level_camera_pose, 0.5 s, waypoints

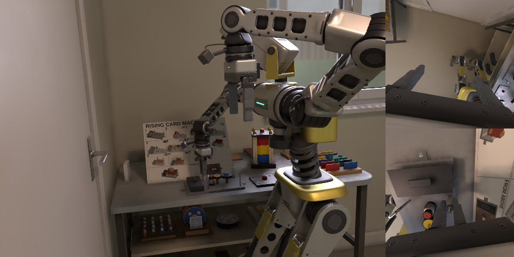R 23 477 1413, 0 100 0, -28 0 96, 14. L 107 114 762, 0 100 0, -14 0 99, 110. Base. Camera 1293, -1 19 98, 100 6 0
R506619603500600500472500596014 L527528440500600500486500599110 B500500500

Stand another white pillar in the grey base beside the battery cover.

R506618603500600500471500596029 L527529441
